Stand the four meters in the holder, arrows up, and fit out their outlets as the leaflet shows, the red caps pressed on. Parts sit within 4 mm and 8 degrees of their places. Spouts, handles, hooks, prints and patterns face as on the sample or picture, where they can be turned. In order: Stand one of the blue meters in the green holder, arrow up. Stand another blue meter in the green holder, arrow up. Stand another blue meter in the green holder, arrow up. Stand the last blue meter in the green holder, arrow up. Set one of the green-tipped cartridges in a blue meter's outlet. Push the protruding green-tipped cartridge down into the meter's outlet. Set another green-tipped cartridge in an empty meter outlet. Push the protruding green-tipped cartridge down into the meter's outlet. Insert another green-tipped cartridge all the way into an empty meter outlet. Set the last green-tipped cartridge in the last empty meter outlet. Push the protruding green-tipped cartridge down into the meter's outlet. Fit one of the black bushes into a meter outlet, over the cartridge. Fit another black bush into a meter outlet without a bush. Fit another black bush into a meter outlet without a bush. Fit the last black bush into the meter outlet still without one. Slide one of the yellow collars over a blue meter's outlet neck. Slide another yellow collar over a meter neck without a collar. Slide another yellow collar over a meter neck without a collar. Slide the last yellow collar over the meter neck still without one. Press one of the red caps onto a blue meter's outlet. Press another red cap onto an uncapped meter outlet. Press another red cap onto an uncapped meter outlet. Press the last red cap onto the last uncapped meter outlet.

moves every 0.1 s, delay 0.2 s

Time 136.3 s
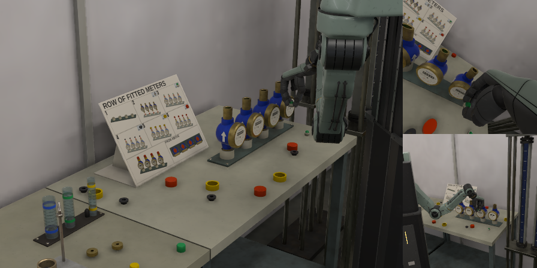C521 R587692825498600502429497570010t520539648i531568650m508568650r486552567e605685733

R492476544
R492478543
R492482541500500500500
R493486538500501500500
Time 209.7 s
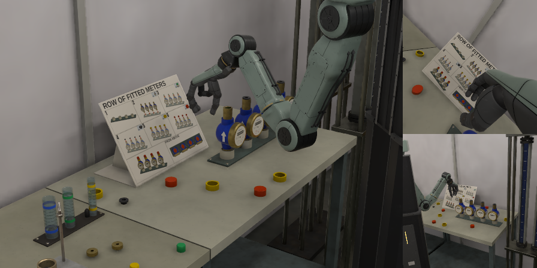C521 R504681763500600503409498542041t519526649i531586650m508587650r486548580e575678700

R466516463
R467518464
R467519465
R467520466
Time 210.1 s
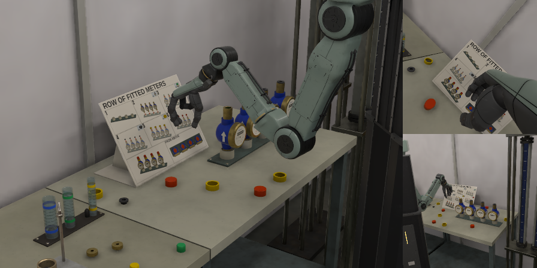C521 R489687746500600503409499542041t519526649i531586650m508587650r486548580e572680691

R467521467
R468522467499500501500
R468522466
R467522466
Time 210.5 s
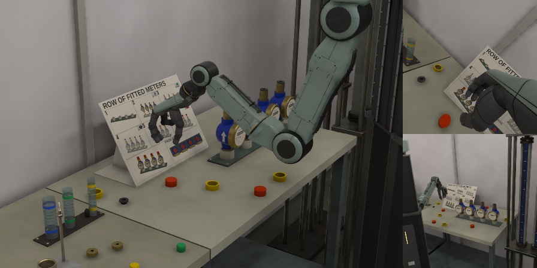C521 R474696731500600503409499542041t519526649i531586650m508587650r486548580e570680685

R467522466499500501500
R467522467
R467522467
R468524468
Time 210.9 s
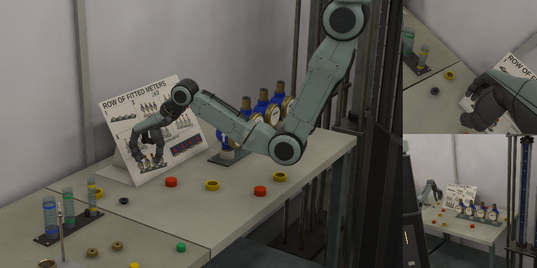C521 R459706715500600502410499543041t519526649i531586650m508587650r486548580e565679681

R471525471499500501500
R480525480
R489521490
R496512497
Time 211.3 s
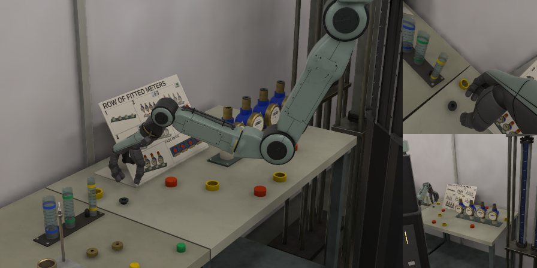C521 R445717701500600501409499543041t519526649i531586650m508587650r486548580e558677677

hold
R501500501
hold
hold
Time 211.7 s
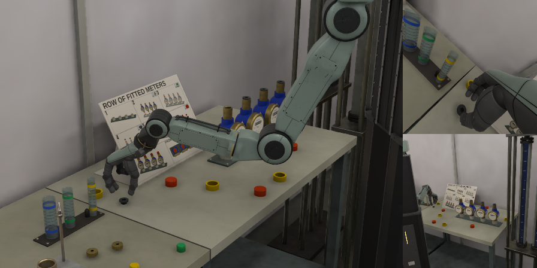C521 R442723698499600501409499542041t519526649i531586650m508587650r486548580e556676676

hold
hold
R501509499
R502518498t500502500i500498500m500498500
R501520499t500505500i500495500m500495500
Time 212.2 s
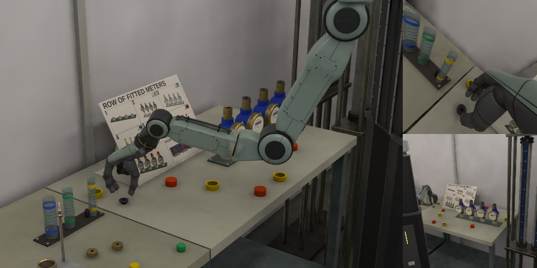C521 R442723698499600501409499543041t519526649i531586650m508587650r486548580e557676676

R500516500
R501509500t500504500i500495500m500495500
Rt500504500i500495500m500495500
Ri500495500m500495500
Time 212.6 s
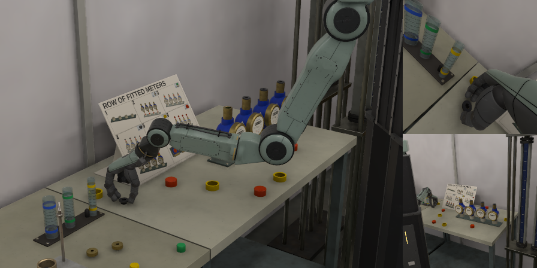C521 R443731698499600501409499542033t519530649i531582650m508582650r486548580e557677676

Rt500504500i500495500m500495500
Rt500504500i500495500m500495500
Rt501500500i500495500m499500500
R500502500t500504499i500499499m500499499r500500499
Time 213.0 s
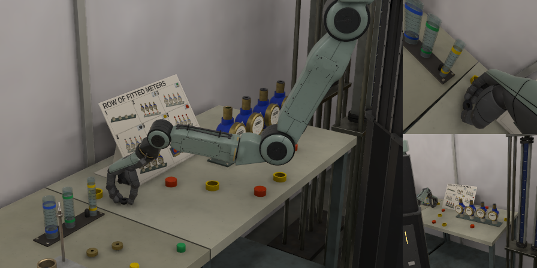C521 R443731698499600501409499543025t519532649i531576650m508577650r486548580e558677676

Rt501508498i499498499m500498499r500500497
Rt501511497i499497498m500496498r500500496
Rt501510498r500500496
R500499501i499495499m500496499r500500497
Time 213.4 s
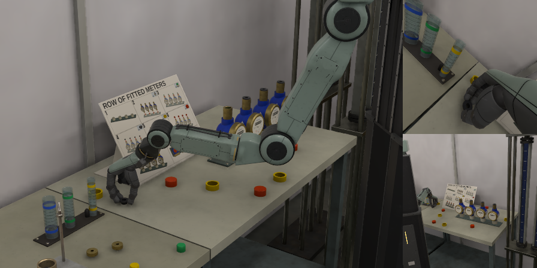C521 R443731698499600501409499543023t519533649i531575650m508576650r486548579e558677676

R502489502r500500497
R505478506r500501497
R515473516
R525474526r500501497
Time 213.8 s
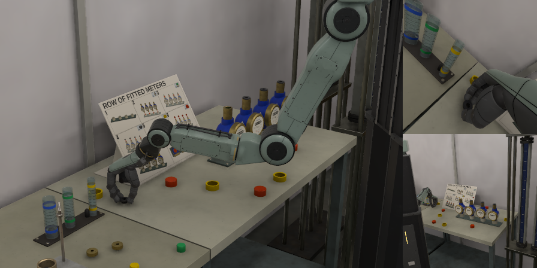C521 R443730698499600501410499543022t519534648i531575650m508576650r486548574e558677676

R531477532
R532479534r500501497
R533480534
R533480534
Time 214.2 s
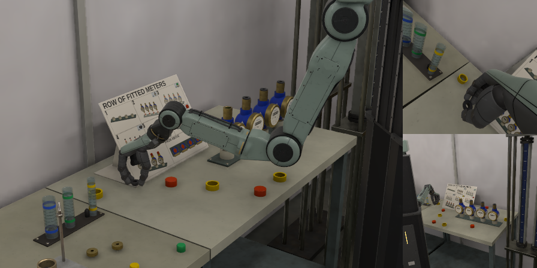C521 R453718708498600501410498543022t519534649i531575650m508575650r486550570e565679679

R533480535r500501498
R533479535
R533480535
R533480535
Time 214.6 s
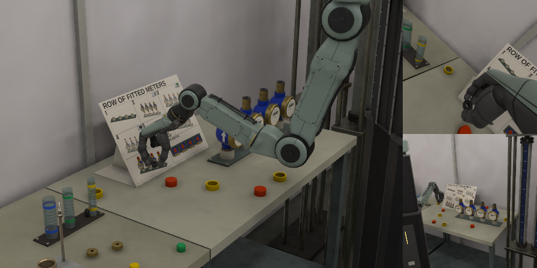C521 R468709723498600501409498542022t519534649i531575650m508575650r486551568e572681682

R533479535501500499500
R533479535
R533480535
R532480535
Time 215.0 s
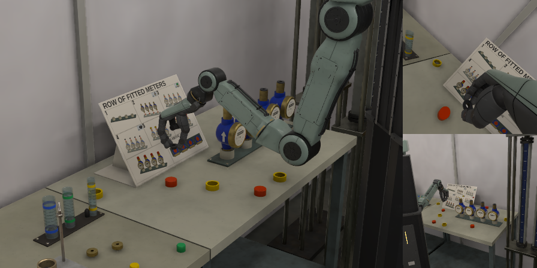C521 R482700739498600501409498542022t519534649i531575650m508575650r486551567e576682686

R532479535
R533480535
R533480535
R533480534
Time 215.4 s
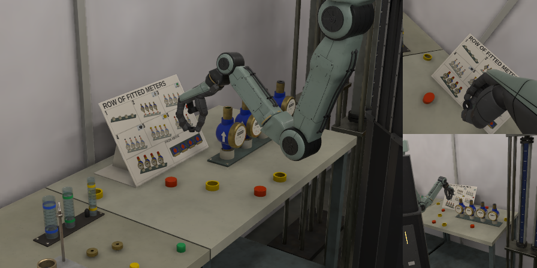C521 R497691754498600501409498542022t519534649i531575650m508575650r486551567e577680693

R533480535
R533482535
R533484534
R531489532
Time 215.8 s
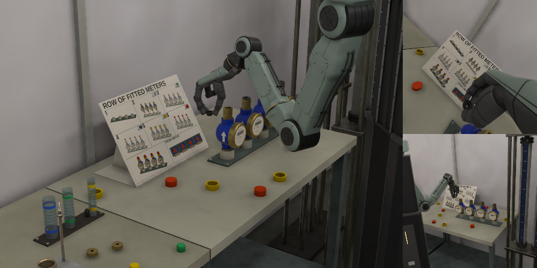C521 R512682770498600501409498542022t519534649i531575650m508575650r486551567e578678703

R523501523
R513511513
R505509505
R501503501
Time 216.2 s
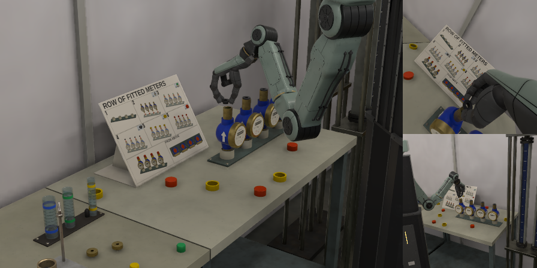C521 R525678784499600501409498542022t519534649i531575650m508575650r486551567e581674712

hold
hold
hold
hold
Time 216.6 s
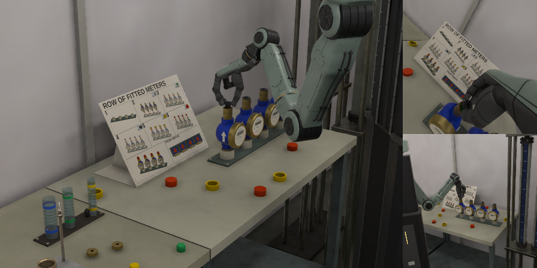C521 R526680785499600501409499542022t519534649i531575650m508575650r486551567e581675712

hold
R499501499
R499503498
R500503498
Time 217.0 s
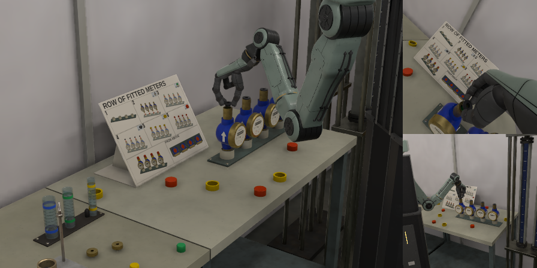C521 R526680785499600501409499542022t519534649i531575650m508575650r486551567e581675712

R500503499
R500503500
R500504500
R500505500
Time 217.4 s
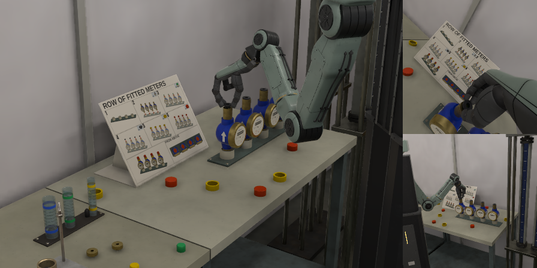C521 R526682785499600501409499542022t519534649i531575650m508575650r486551567e582675711

R500506500
R500504500
hold
hold
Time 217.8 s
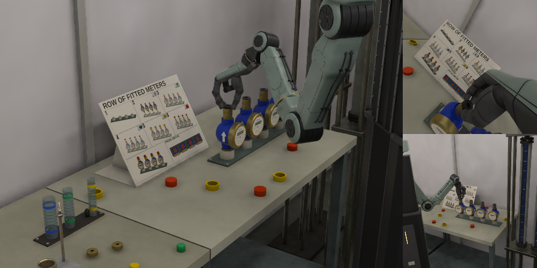C521 R526683784499600501409499542022t519534649i531575650m508575650r486551567e582676710

hold
hold
hold
hold
R500501500t501504499i500498499m500498499
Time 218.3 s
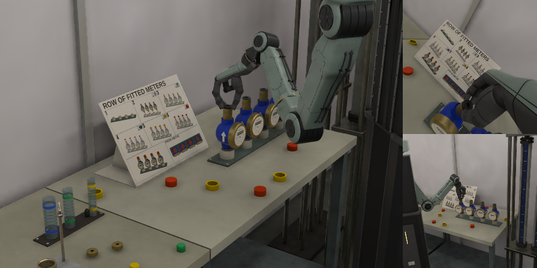C521 R526683784499600501409498542022t519534649i531575650m508575650r486551567e582676710

R500500500t500499500i500499500m500499500
Ri500501500m500501500
hold
R499499500t500500499i500502500m500502500
R499498500t500499500m500502500
R500498500t500495500i500505500m500506500r500500501
R500498500t500494500i500507500m500506500r500498506
R500497500t500497500r500497508
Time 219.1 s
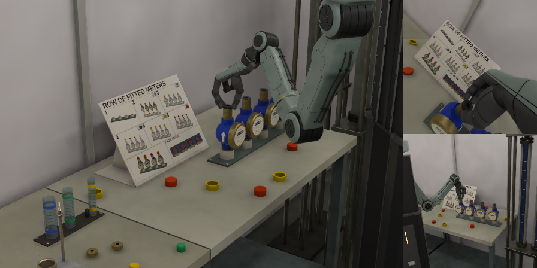C521 R526683785499600501409499542026t519532648i531577650m508577650r486551567e582676710

R500496500t501504500i500497500m500497500r500498511
R501494499t501508500i500491500m500493500
R501493499t500511500i500488500m500490500
R501495499t500511500i500494500m500495500
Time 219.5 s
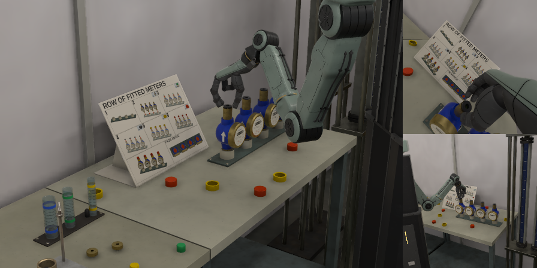C521 R526682785499600501409499542035t519528648i531582650m508582650r486548576e582675711

Rt500503500i500495500m500495500
Rt500503500m500496500
Rt500501500m500499500
Rt500506499i499497499m500498499r500500498
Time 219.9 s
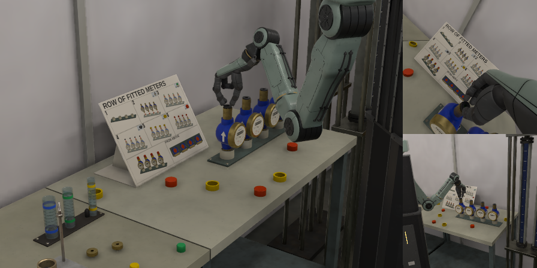C521 R526680784499600501409499542014t520540649i531571650m508573650r486549580e581675712

Rt500501500i500500499m500499500r501500500
R500502500t500501500i500499500m500498500
R500505500t500504499i500499499m500497499r500500498
R500506500t500499500i500501500m500499500r499500500
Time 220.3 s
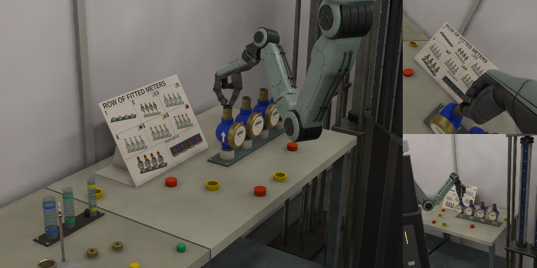C521 R526680784499600501409499542007t520543648i530568650m508570650r487549579e581675712

R500506500t500499501m500501501
R500508500
R500508499m500503502
Rm500504502
